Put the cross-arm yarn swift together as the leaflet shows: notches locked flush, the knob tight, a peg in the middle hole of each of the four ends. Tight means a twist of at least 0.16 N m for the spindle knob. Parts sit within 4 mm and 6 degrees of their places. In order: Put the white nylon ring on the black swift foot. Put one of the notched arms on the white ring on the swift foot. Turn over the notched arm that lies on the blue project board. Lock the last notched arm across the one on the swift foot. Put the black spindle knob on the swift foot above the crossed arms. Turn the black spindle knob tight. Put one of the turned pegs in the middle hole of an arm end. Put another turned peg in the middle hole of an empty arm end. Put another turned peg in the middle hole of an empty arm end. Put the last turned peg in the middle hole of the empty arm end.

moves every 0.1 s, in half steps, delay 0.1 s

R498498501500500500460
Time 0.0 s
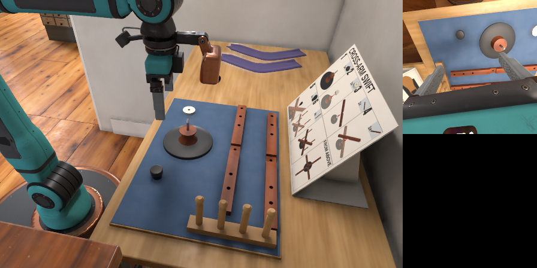C540 R481596390500600500508500600110

R502508519500496500460
R506526545500490500462
R512546577500484500500
R515560600500480500500
R518568613500478498500
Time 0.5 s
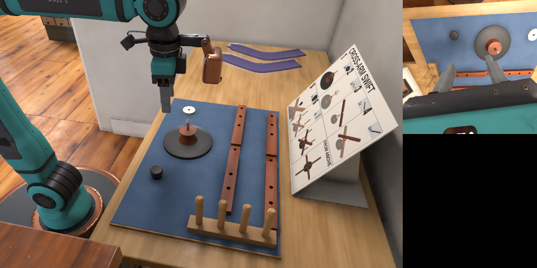C540 R483601398500600500502500600060

R518572620500476498500
R518572620502476499500
R520572620502476500500
R520574620502476500500
R520574622502476500500
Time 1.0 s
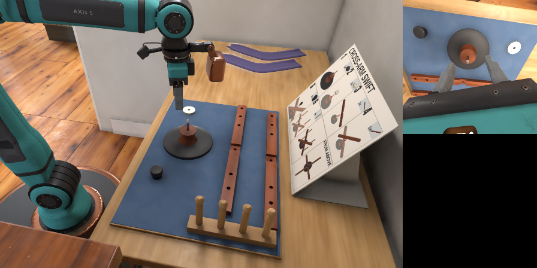C540 R487616423500600499484501599060

R518574622502476499500
R518572622502476499500
R518576620502476499500
R519580616502476500500
R516578594502480500500
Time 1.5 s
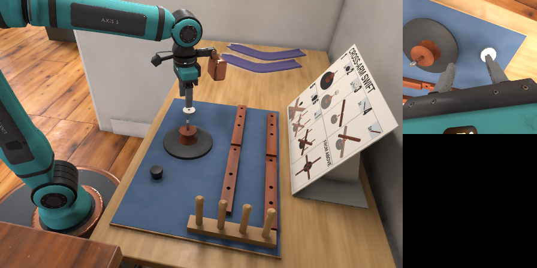C540 R491632448500600499467501595060

R509572564502484500500
R504552534
R501528515
R499510504
hold
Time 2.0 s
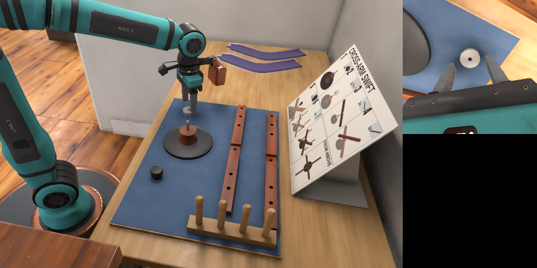C540 R493644459500600500459500591060

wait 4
R499496498
hold
hold
hold
R496512499
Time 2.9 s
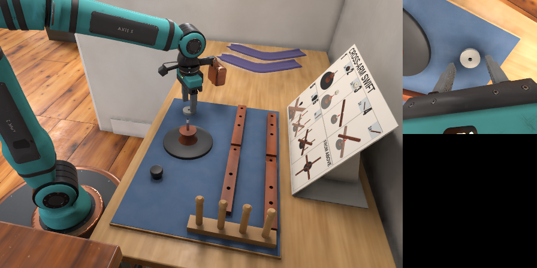C540 R493644459500600500459500591060

R496526501
R496532501
R498528500
R498516500
hold
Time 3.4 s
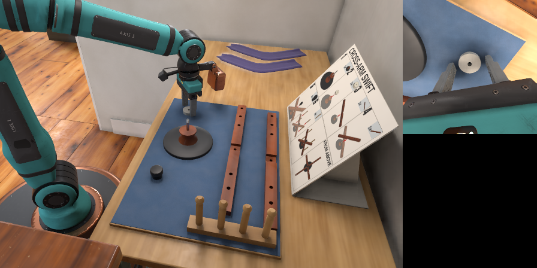C540 R493649459500600500459500591060

hold
R498498500500500498473
hold
hold
hold
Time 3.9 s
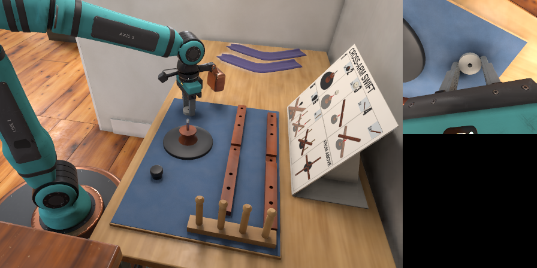C540 R493650459500600500459500591043

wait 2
R498474491500492500500
R499450479500484500500
R498430458500470500500
R499428438500462500500
R498432421500456500500
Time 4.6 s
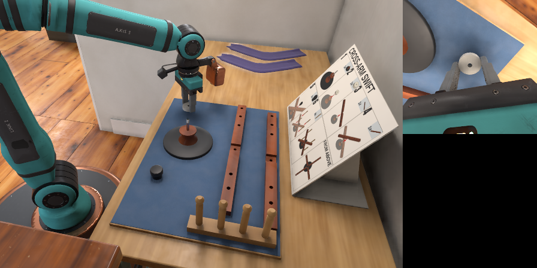C540 R493642455500600500449500586043

R499436411500454500500
R499438409498454500500
R499440409498454500500
R497442409498454500500
R498444407498454500500
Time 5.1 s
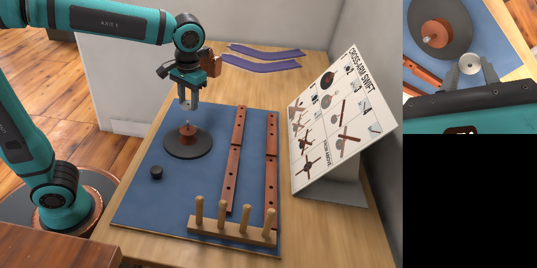C540 R493629437500600501424500565043

R498454405498454501500
R500470407498456501500
R499496430498464501500
R498518458498474500500
R498522483
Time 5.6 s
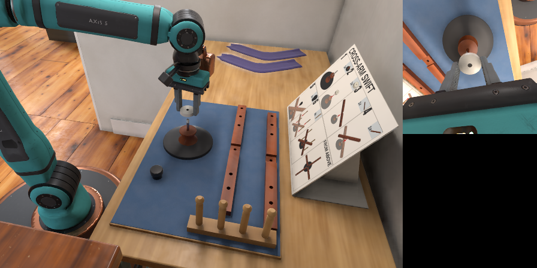C540 R493623419500600500408500538043

R499514494500492500500
R499504498500498500500
hold
hold
hold
R498500501
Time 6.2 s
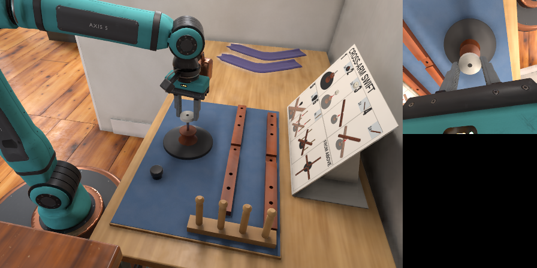C540 R493626418500600500406500534043

R498502501
R498506501
R500508500
R500510500
R500508500
R498506500
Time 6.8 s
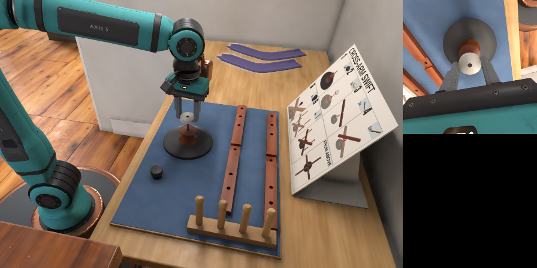C540 R493627418500600500406500534043

hold
hold
hold
R498518501
R498538501
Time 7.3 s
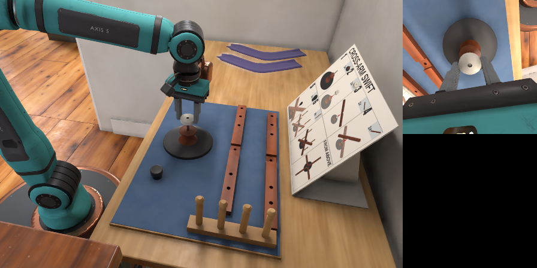C540 R493628418500600500406500534043

R498550500
R498546500
R498528500
hold
hold
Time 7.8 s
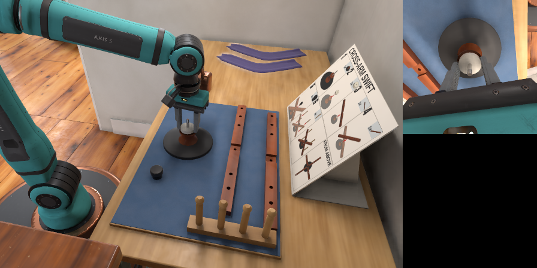C540 R493637418500600500406500534043

hold
hold
R498498500500500500516
hold
hold
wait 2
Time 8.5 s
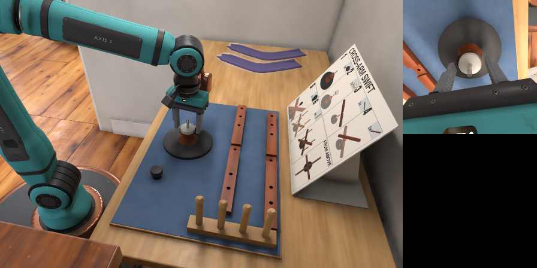C540 R493637418500600500406500534059

hold
R498466500
R504436499500500500488
R529422491500498498500
R559434479500496500500
R592464467500494500500
R613492459500492500500
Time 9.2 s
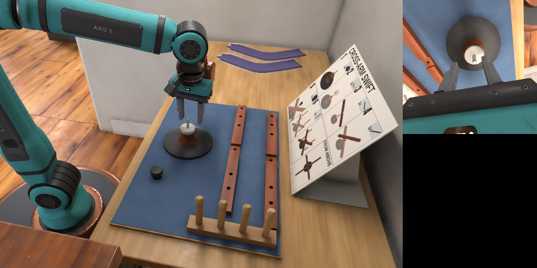C540 R497627417500600500406500533047

R624510456500492500500
R626518454500492500500
R628518455500492500500
R628520455500492500500
R626520454499490498500
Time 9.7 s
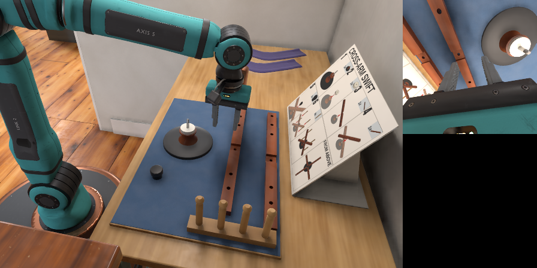C540 R520627409500600500404499528047

R626524456499490498500
R620536457499492498500
R608550462500492500500
R575558473
R541556485
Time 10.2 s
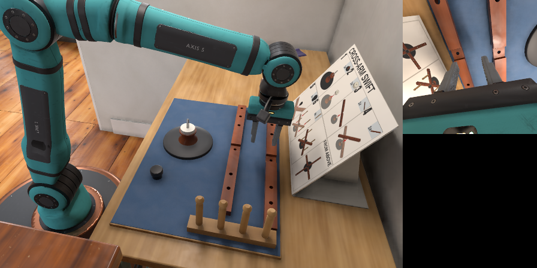C540 R549634399500600500402499522047

R514538493499498498500
hold
hold
hold
hold
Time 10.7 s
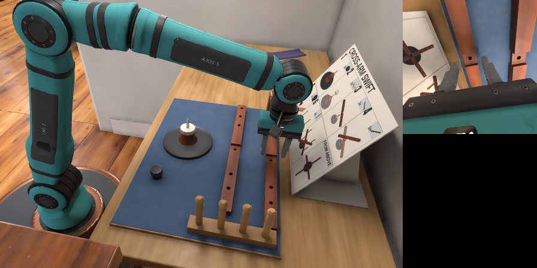C540 R554642397500600500402500520047

R498516501
R498534501
R498542501
R498536500
R498522500
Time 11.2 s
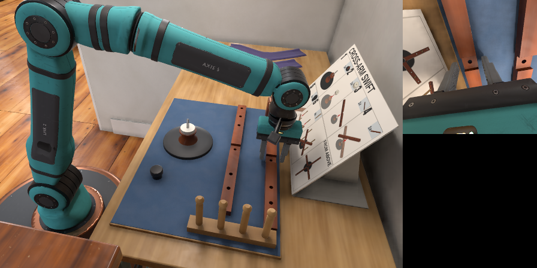C540 R554648397500600500402500520047

hold
hold
R498496501500500500473
hold
hold
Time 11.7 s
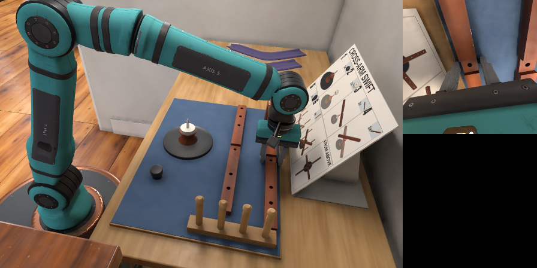C540 R554650397500600500402500520031

hold
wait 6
R485468504
R466444512
R430428524
R401432534
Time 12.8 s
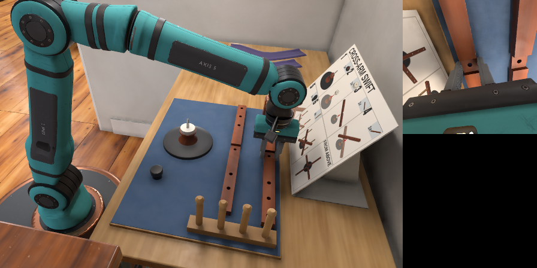C540 R551645398500600500402500520030

R381440541
R374446546
R372450545
R372452545
R370452545
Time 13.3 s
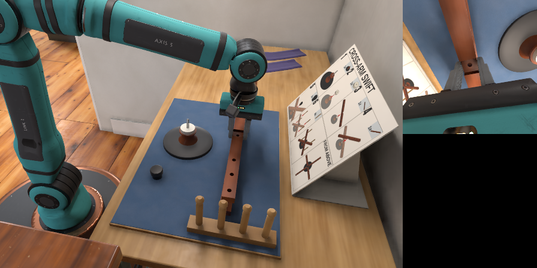C540 R527633407500600500402500520030

R370450545
R370452545
R374458544502502500500
R397482535
R428502524
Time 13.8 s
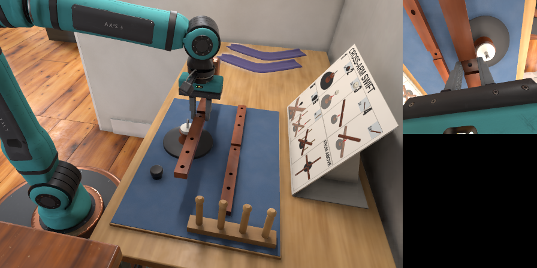C540 R500624416501600500402501520030

R462512513
hold
hold
R496498501
hold
hold
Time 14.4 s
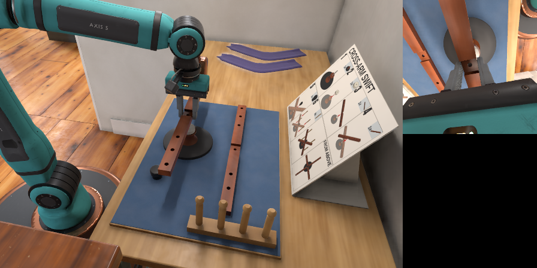C540 R493626418500600500402500521030

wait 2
R499500498
R499504498
R499508498
R498508500
R498508500
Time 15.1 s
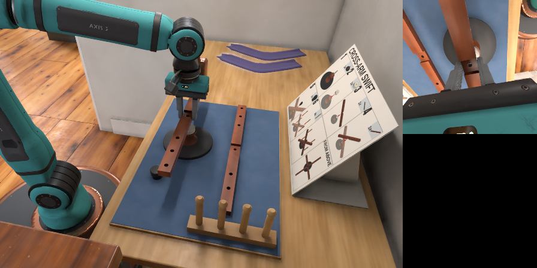C540 R493627418500600500402500521030

R498508500
hold
hold
hold
hold
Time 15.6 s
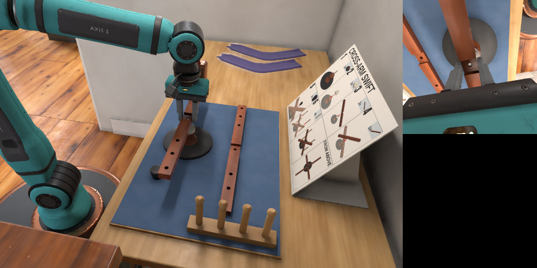C540 R493628418500600500402500521030

R498512501
R500528502
R500534500
R498530500
R498518500
hold
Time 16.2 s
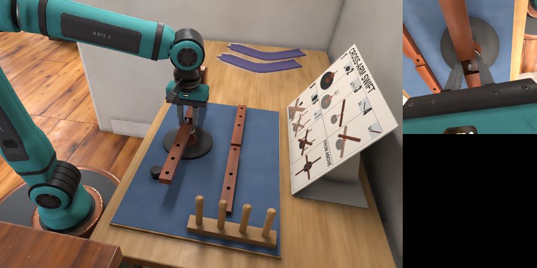C540 R493634418500600500402500521030

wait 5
R498498500
hold
hold
R498500500500500500514
hold
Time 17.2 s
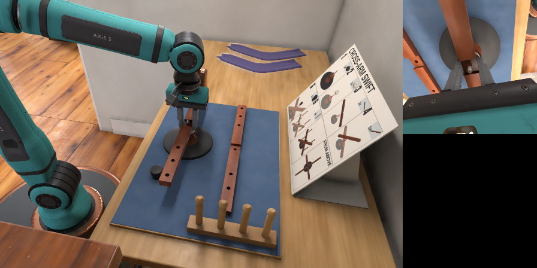C540 R493635418500600500402500521030

hold
hold
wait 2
R498468500
R503440505500500500505
R525432525
